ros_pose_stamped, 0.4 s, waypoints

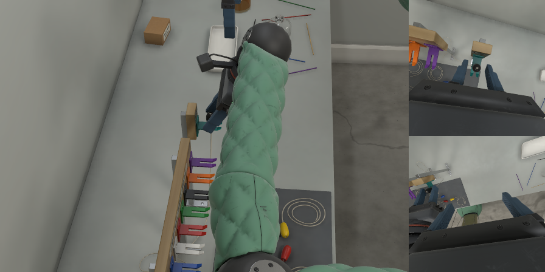R 685 -322 394, 0 0 -100, 0 -100 0, 110. L 711 -144 271, 50 0 -87, 1 -100 0, 40. Camera 559 822 1192, 12 -70 -70, -99 -13 -4
right_pose: {position: {x: 0.6852, y: -0.3218, z: 0.3940}, orientation: {x: -1.000, y: 0.000, z: 0.001, w: 0.001}}
right_gripper: {position: 0.1100}
left_pose: {position: {x: 0.7111, y: -0.1443, z: 0.2714}, orientation: {x: 0.966, y: 0.005, z: 0.260, w: 0.001}}
left_gripper: {position: 0.0401}

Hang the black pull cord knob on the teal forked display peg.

right_pose: {position: {x: 0.6852, y: -0.3218, z: 0.3941}, orientation: {x: -1.000, y: 0.000, z: 0.000, w: 0.000}}
left_pose: {position: {x: 0.7008, y: -0.1440, z: 0.2883}, orientation: {x: 0.966, y: 0.005, z: 0.260, w: 0.001}}
